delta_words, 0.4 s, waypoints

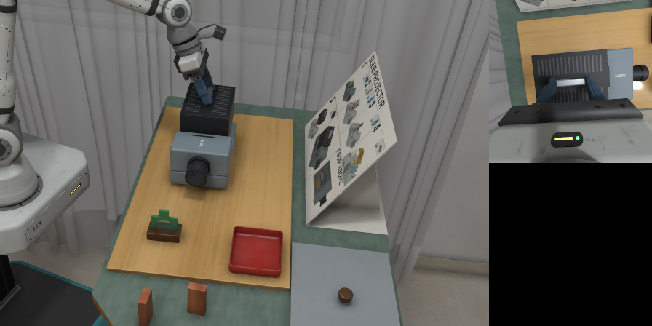R -40 708 1204, 39 92 -3, -8 0 -100, 55. Camera 1746, 4 61 79, 100 -7 0

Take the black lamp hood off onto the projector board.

R right 16 up 74 away 1 tipaway 0 close 10
